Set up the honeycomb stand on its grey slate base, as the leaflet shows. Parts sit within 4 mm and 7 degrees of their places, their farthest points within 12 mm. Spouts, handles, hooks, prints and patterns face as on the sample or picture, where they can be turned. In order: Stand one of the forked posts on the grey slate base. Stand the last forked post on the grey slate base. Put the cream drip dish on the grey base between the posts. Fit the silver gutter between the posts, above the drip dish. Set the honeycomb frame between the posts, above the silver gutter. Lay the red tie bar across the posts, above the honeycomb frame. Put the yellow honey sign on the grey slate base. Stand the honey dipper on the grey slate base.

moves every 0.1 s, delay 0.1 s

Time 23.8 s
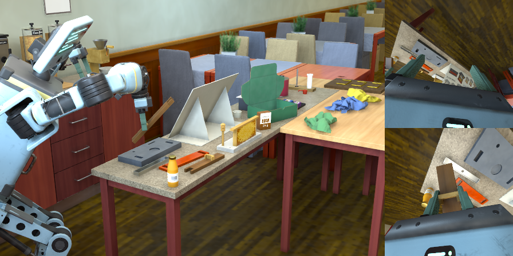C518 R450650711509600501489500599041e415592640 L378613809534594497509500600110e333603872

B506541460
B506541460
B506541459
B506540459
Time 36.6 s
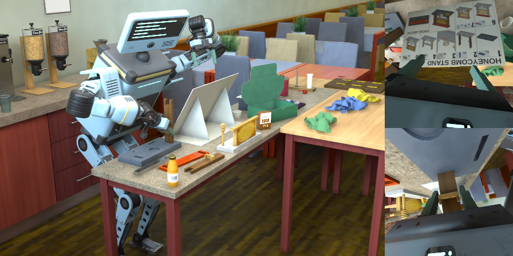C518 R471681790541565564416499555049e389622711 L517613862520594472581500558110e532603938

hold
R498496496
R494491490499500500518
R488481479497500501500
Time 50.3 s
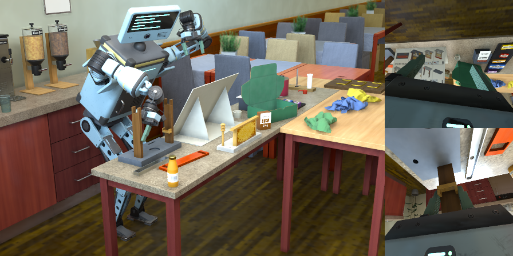C518 R439674744465579449583501444041e395598800 L503614950521594473579500561110e516603999

R499509500
R499509500
R499509500
R500510500
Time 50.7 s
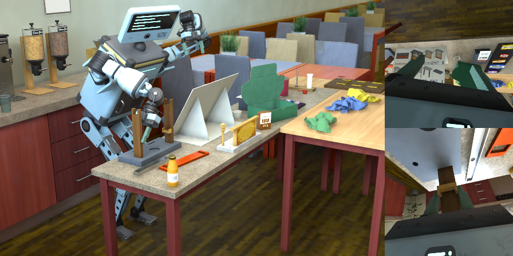C518 R439676744465579449583500444041e395599800 L503614950521594473579500561110e516603999

R500510500
R499509500
R499510499
R499513499
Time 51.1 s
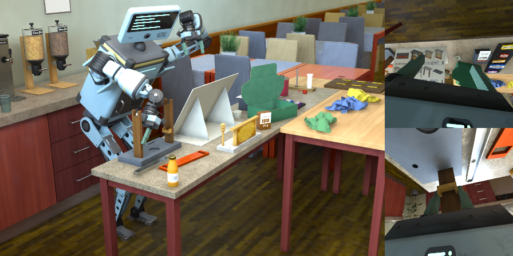C518 R439677744465578449583500444041e396600800 L503613950521594473579500561110e516603999

R499515499
R499517499
R499520499
R500502498501500500500
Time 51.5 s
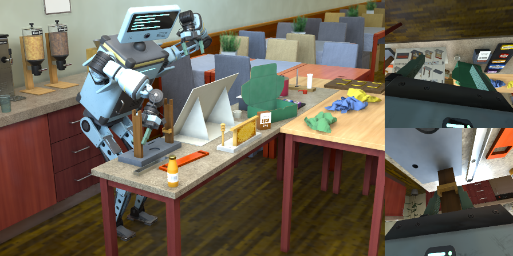C518 R439677744464578448583500444041e397600800 L503613950521594473579500561110e516603999

hold
hold
R500502499500500499500
hold
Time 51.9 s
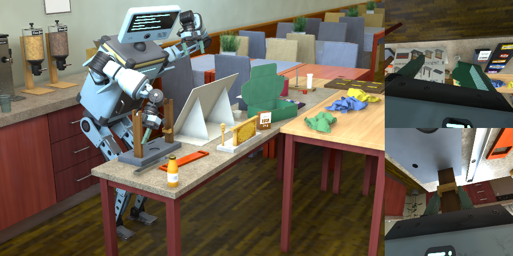C518 R439677744464579449583501444041e396600800 L503613950521594473579500561110e516603999

hold
R499502499501500499500 L505507497500500500476
R499501499501500498500 L512515493499500499500
R499501500 L523527488498500498500
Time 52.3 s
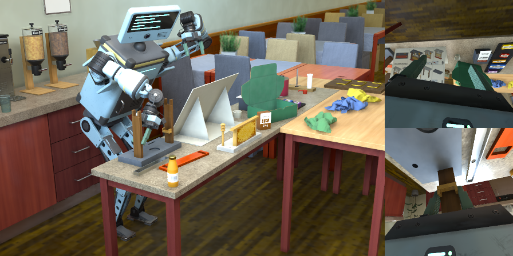C518 R439677743466580450583500444041e395600800 L507618947522593472579500561086e516604999

R500501500500500500519 L532538484497499497500
R500501500500500500500 L538545481496499497500
R500500500 L540548480495499497500e500523506
R502494503 L541549480495499496500e500521504
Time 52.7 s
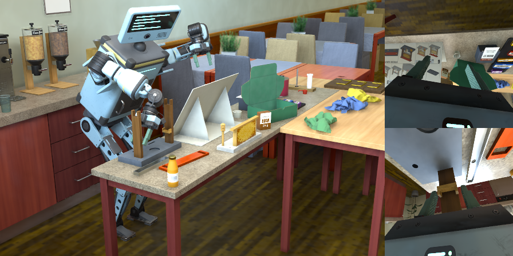C518 R439678743466580450583500444060e395600800 L521635940525591468579500562086e517614999

R505489507 L541549480495499496500e501518501
R506485511 L541549479495499496500e504517498
R504484513501500499500 L541549479496498496500e506517493
R494487517504500497500 L540550479496498495500e507518492
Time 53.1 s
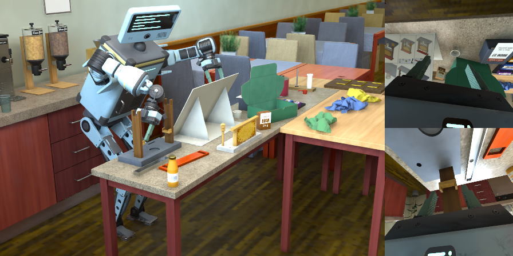C518 R441672748466580450583500444060e394596801 L539656931530588462577500563086e519622999

R481491523507500496500 L539550480495498495500e507517489
R467497530506500496500 L536547480495499496500
R459503534503500498500 L533543482495499496500
R457510530499500501500 L524534486497499496500
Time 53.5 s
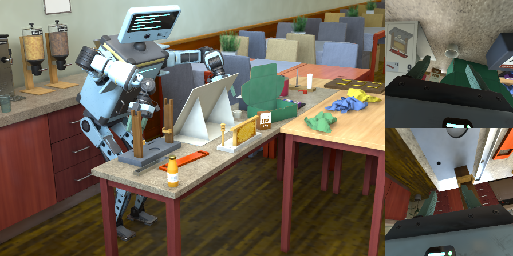C518 R429670760471585456583500444060e375594800 L554676922536583457576501565086e522630999

R460515523496501503500 L514522490498499498500
R469514513495501504500 L506510494
R481510506495500504500
R492505502
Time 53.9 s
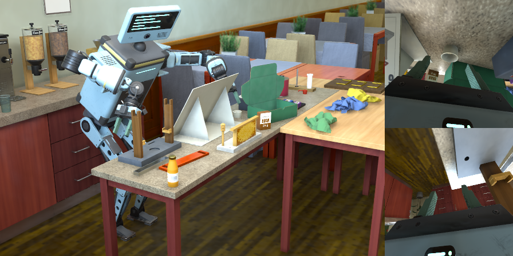C518 R415676767467580450583500444060e365597800 L558682919537582456576500565086e523632999

hold
hold
L505506497500500499500
L509513493
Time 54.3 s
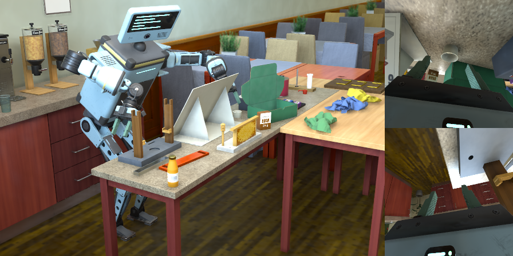C518 R415676767466580450583500444060e365597800 L559682919538581456576500565086e524632999

R500500500 L511521488
L512525487
L510521489
L507514493500499500462
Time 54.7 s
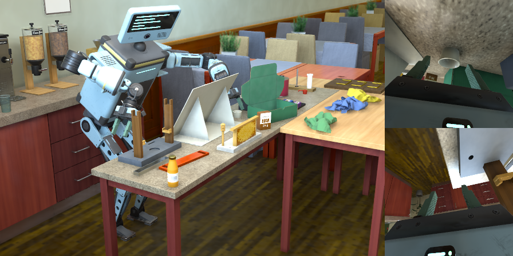C518 R415676767466580450583500444060e365597800 L564692913538581456576500565086e526637999

L503506497
hold
hold
hold
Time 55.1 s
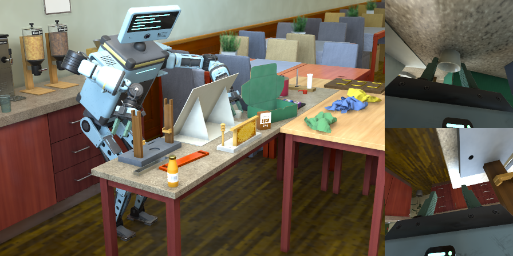C518 R415676767466580450583500444060e365597800 L564693913538581456575500566050e526637999

L500500500
L500499500
L500493500
L500486500
L500483500
L500484499
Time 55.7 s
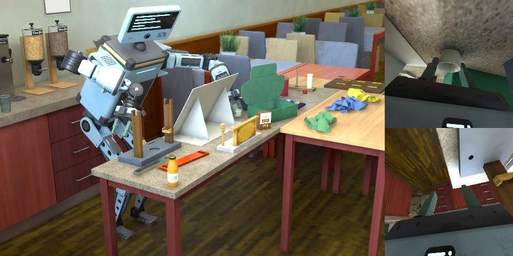C518 R415676767466580450583500444060e365597800 L564689913538581456575500566050e526636999

L500490499
hold
L500500500
hold
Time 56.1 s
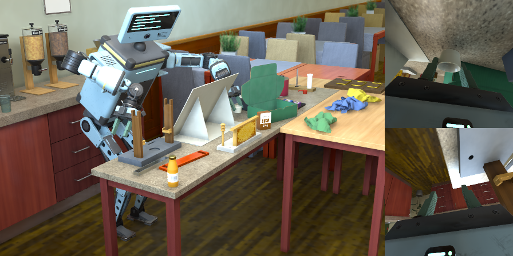C518 R415676767466580450583500444060e365597800 L564686913538581456575500566050e526635999

L500499500
L499493500e500494502
L497484501e500491502
L489471502500498500500e499489505
L480462503500495501500e499485505
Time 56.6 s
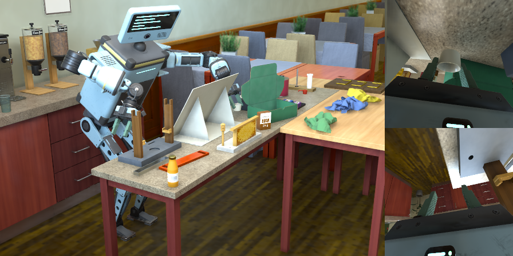C518 R415676767466580450583500444060e365597800 L562680913539581457575500567050e526632999

L468460503501491501500
L458463502502488501500
L451470496501486501500
L448477489501485501500
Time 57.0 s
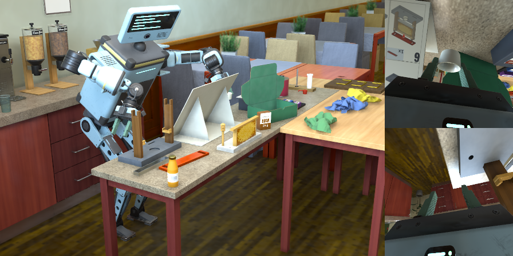C518 R415676767466580450583500444060e365597800 L542663913545583466560500580050e528625999

L449486478501486501500
L452494468501489501500e512489437
L458500458501493501500
L463503453
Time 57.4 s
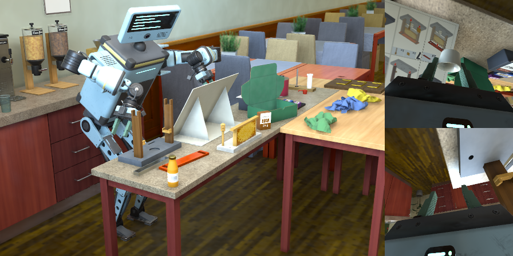C518 R415676767466580450583500444060e365597800 L524660901548583473549500587050e532621985

L467506450500500500500
L470506449499501499500
L472505452499501498500
L475503457499500498500
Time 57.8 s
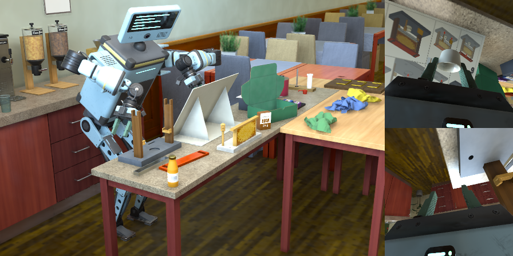C518 R415676767466580450583500444060e365597800 L509663878549583473549499587050e529622958

L481501469499500499500
L488500481
L495500492
hold
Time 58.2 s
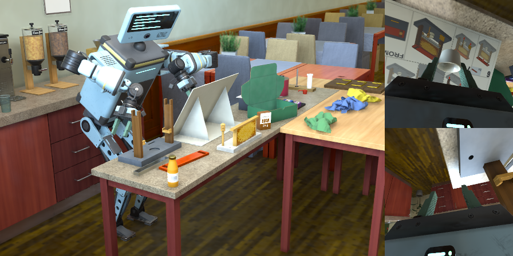C518 R415676767466580450583500444060e365597800 L505663870550582472549500587050e525622947

hold
hold
B500498499
B500494498
B501490497
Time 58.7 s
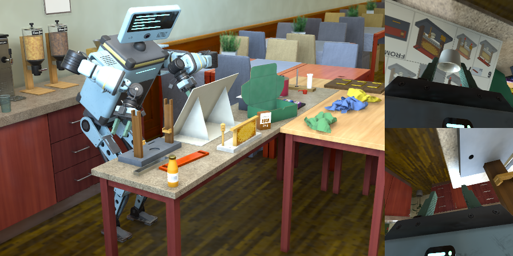C518 R414675766466580450583500444060e364597800 L504663870550582472549500587050e524622946

B501486495
B501482494
B501478493
B502475491
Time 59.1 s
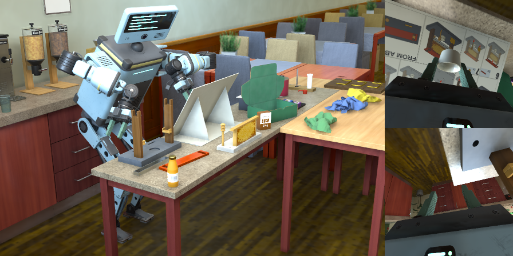C518 R407675760465580451582500442060e358597794 L499663861549582471551500586050e520622937

B502472490
B502469490
B502467489
B502465488
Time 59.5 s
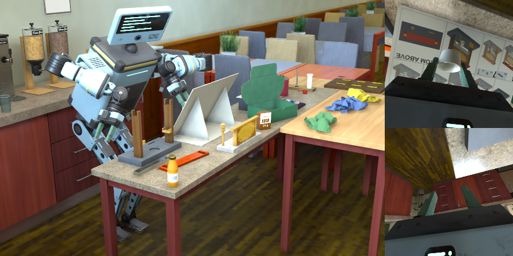C518 R393676746464580452580500439060e346597784 L488663844548582469554500584050e514622922

B502463488
B502462488
B502462487
B502462487
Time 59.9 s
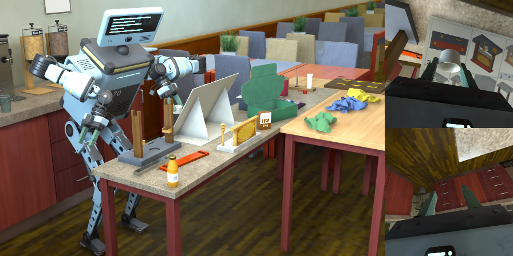C518 R379676734462580453578500437060e332597772 L478663829547582468556500583050e504622904

B502463487
B502463487
B502464488
B502466489
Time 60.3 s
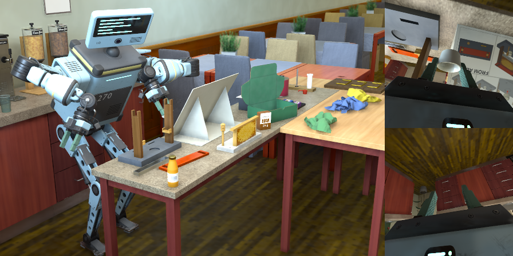C518 R363676721460580455575500434060e317597760 L465663812546582466560500580050e495622886

B502468489
B502471490
B501474491
B501477492
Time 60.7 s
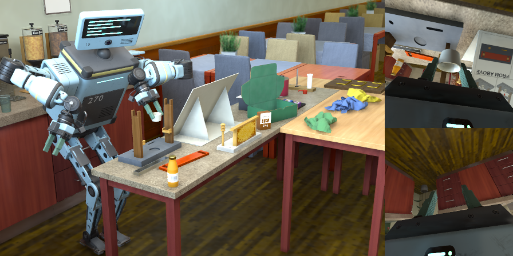C518 R349676711459580456573500432060e305597752 L454663799545582465562500578050e486622872

B501480493
B501484495
B501488496
B501492497
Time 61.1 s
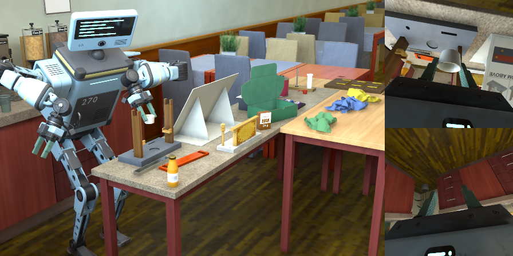C518 R341676705458580457572500430060e298597747 L448663791544582464563500577050e481622864

hold
hold
hold
hold
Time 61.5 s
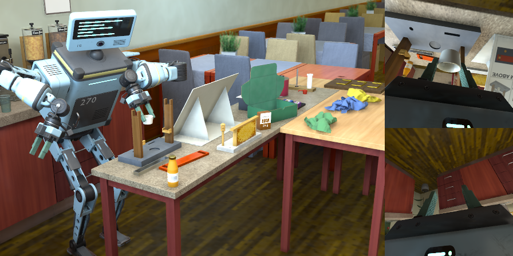C518 R341675705458580457572500430060e297597747 L448663791544582464564500577050e481622863

hold
L502502493500499500500
L505505486500498500500
L509511473500497500500
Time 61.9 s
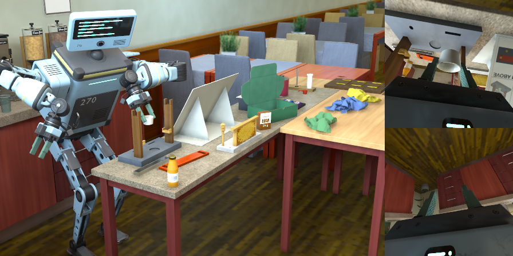C518 R341676705458580457572500430060e297597747 L449665786545582465562500579050e480622861

L513517461500496500500
L515523454499496500500
L515528456499497500500
L511531468499497500500
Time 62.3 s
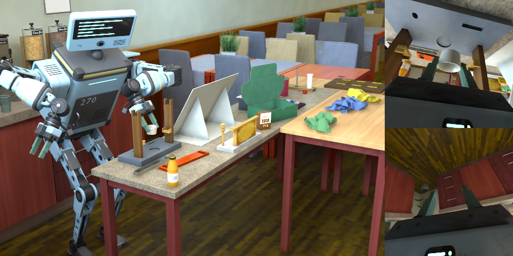C518 R341676705458580457572500430060e297597747 L455676768546582467557500582050e472627852

L506530482
L502524492
L501516498
L499508500
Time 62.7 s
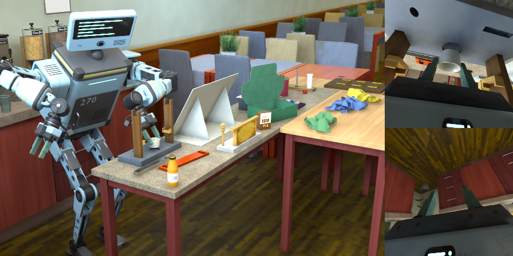C518 R341676705458580457572500430060e297597747 L456685765546582467556501583050e469633849

hold
hold
L500500500
L501502501500499500500
L501503502
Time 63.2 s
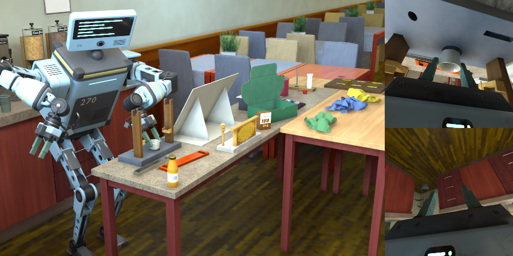C518 R341676705458580457572500430060e297597747 L456686765547582468556501583050e469633850

L500504501
L500505500
L500505500
L500505500
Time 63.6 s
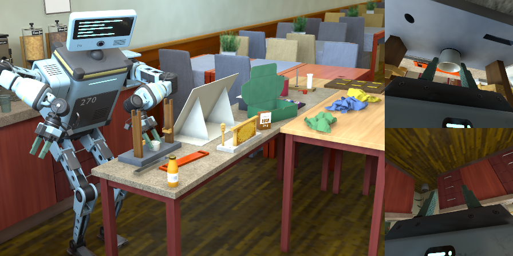C518 R341676705458580457572500430060e297597747 L456688765547582468556501583050e469634850

L500505500
L500505500
hold
L499502501
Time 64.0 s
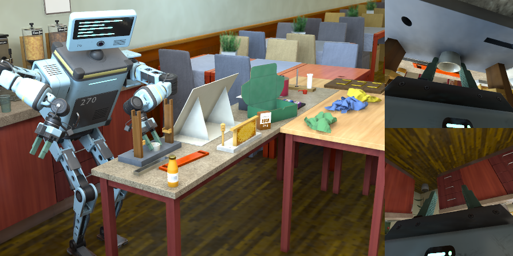C518 R341676705458580457572500430060e297597747 L456689765547582467556501583050e469635850

hold
hold
R500500500500500500479 L500501500
L500500500500500501519
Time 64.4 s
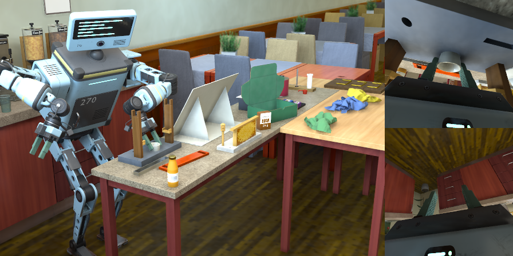C518 R341676705458580457572500430057e297597747 L456689765547582467556501583050e469635850

hold
hold
hold
L499498501
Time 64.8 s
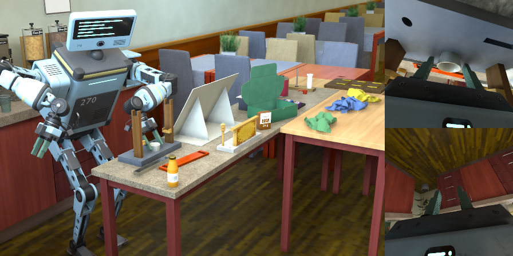C518 R341676705458580457572500430039e297597747 L456689765546582467556502583069e469635850

L496492503
L492485506
L489474514501500501500
L489464524502500503500
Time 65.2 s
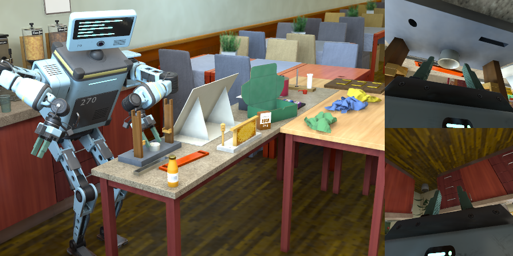C518 R341676705458580457572500430039e297597747 L453682768546583468556502583069e470632851

L496460537504500506500
L504459546507500509500
L511460552508499511500
L516463554508499511500e528479543
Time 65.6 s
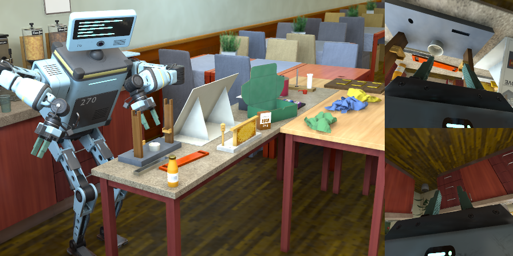C518 R341676705458580457572500430039e297597747 L454665787536590475556501583069e481623862

L520465554507500509500e525477546
Re500499500 L522465553506500508500e521471550
L524465553505500506500e517471553
L525465552504500504500e513477553
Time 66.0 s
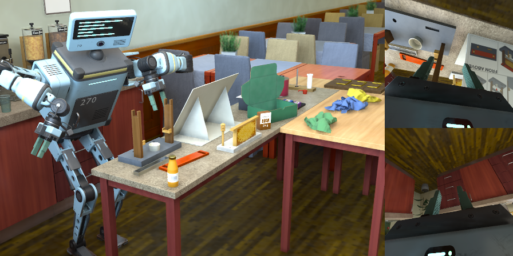C518 R341676705458580457572500430039e297597747 L463650810526595482556501583069e490612884

L526464551e508477554
L527462550e504477557
L527461549499500498500
L526460547497500495500
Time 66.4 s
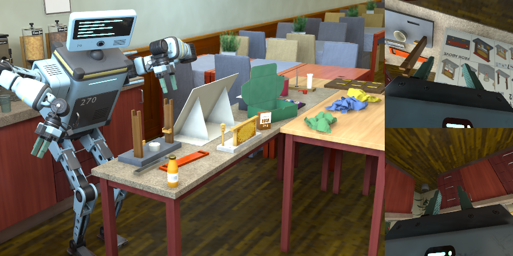C518 R341676705458580457572500430039e297597747 L475634831526595483556500583069e493603908

L524461544497499494500
L522463540497499494500
L516472529497500495500
L509482518498500497500
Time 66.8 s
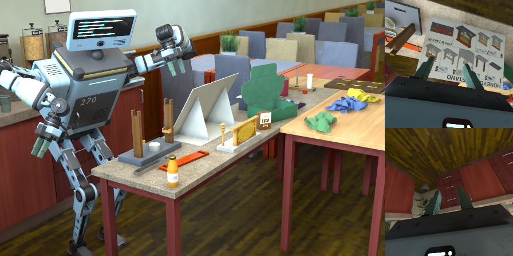C518 R341676705458580457572500430039e297597747 L484619848534591478556500583069e491602925

L504491508499500498500
hold
hold
hold
B502502500
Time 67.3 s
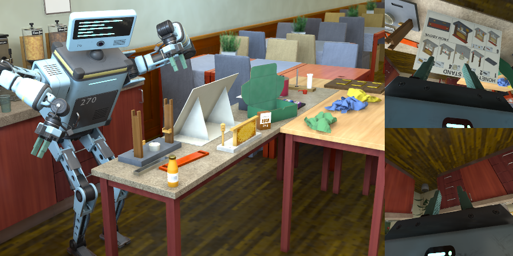C518 R341676705458580457572500430039e297597747 L485616850535591477556500583069e491602927

B509506500
B518513500
B528520500
B536525500
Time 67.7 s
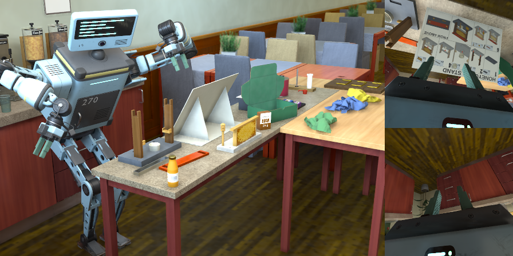C518 R347676704458580457572500430039e306597745 L491616849536591477556500583069e499602926

B542529500
B546532500
B549534499
B549534499
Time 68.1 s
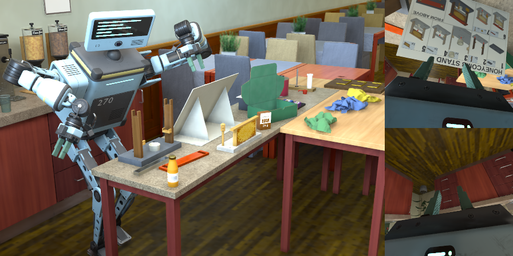C518 R369676700458580457572500430039e329597742 L514616845535591477556500583069e523602922

B547533500
B544531500
B539527500
B531522500
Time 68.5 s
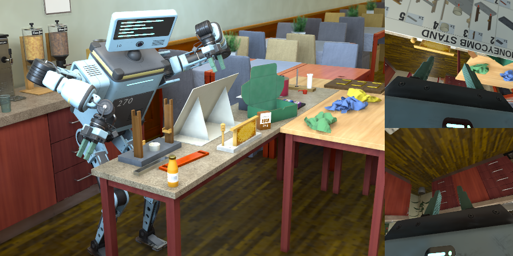C518 R394676696458580457571500430039e353597738 L538616841535591477556500583069e546602918

B522516500
B513509500
hold
L498499500
